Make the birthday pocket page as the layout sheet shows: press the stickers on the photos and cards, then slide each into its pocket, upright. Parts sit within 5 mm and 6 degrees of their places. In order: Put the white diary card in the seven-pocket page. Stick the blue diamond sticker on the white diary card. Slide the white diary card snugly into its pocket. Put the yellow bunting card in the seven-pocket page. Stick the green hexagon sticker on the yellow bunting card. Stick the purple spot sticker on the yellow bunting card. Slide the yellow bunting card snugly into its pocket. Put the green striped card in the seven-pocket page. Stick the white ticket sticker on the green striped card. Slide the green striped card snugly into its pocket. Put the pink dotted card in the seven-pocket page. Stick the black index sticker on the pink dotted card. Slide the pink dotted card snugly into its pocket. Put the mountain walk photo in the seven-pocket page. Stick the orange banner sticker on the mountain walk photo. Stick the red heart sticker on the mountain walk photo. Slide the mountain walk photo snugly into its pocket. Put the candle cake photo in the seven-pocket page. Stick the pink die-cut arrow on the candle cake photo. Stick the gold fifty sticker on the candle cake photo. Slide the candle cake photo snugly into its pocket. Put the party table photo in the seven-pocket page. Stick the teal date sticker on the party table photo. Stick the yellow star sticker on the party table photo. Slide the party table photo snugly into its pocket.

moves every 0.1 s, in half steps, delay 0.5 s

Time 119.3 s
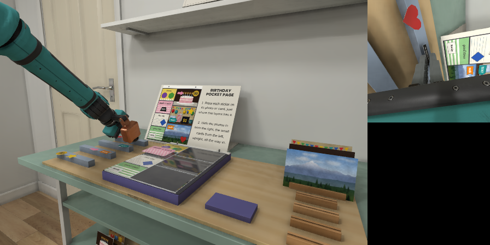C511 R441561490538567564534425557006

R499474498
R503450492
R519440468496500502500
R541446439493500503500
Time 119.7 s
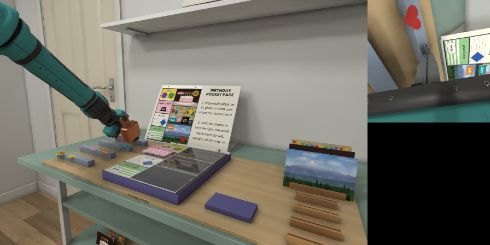C511 R441561490537567564534426558000

R561464410490500507500
R574482394488500507500
R579492385488500507500
R580498382488500507500
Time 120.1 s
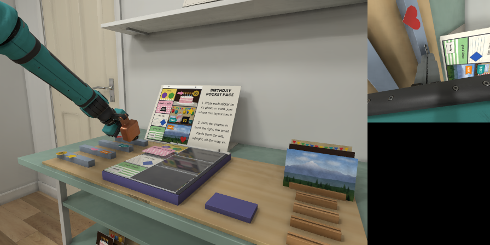C511 R441559489537567564534426558000

R581500382486500508500
R581502382486500508500
R581500382485500506500
R580500382485500506500
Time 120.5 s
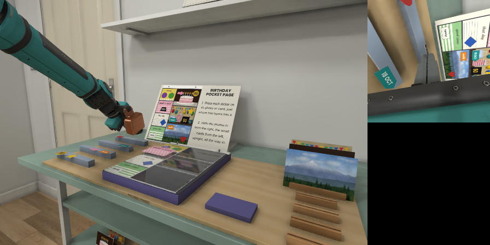C511 R448552479536570561535429561000

R575500387485500506500
R570504395488500507500
R553514420489500505500
R534524448493500503500
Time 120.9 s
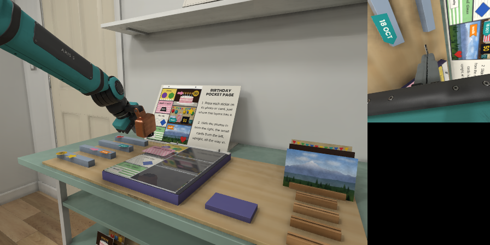C511 R461553461532576557538435565000

R517522473
hold
hold
hold
